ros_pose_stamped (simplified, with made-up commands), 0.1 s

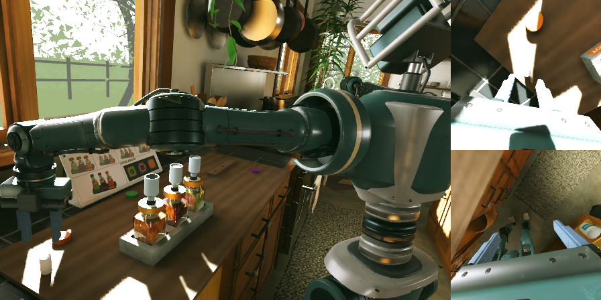R 364 -202 254, 0 0 -100, 0 -100 0, 110. L 228 749 103, 0 -1 -100, -28 -96 1, 44. Base. Camera -381 661 476, 85 -44 -28, -43 -90 11
right_pose: {position: {x: 0.3642, y: -0.2020, z: 0.2538}, orientation: {x: -1.000, y: 0.001, z: 0.000, w: 0.000}}
right_gripper: {position: 0.1100}
left_pose: {position: {x: 0.2276, y: 0.7487, z: 0.1034}, orientation: {x: 0.990, y: -0.142, z: -0.001, w: 0.003}}
left_gripper: {position: 0.0444}
base: {forward: 0.0000, left: 0.0000, turn_left: 0.000}

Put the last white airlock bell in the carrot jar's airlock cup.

right_pose: {position: {x: 0.3641, y: -0.2021, z: 0.2541}, orientation: {x: -1.000, y: 0.001, z: 0.000, w: 0.000}}
left_pose: {position: {x: 0.2275, y: 0.7485, z: 0.0792}, orientation: {x: 0.990, y: -0.143, z: 0.000, w: 0.002}}
base: {forward: 0.0002, left: -0.0002, turn_left: 0.000}
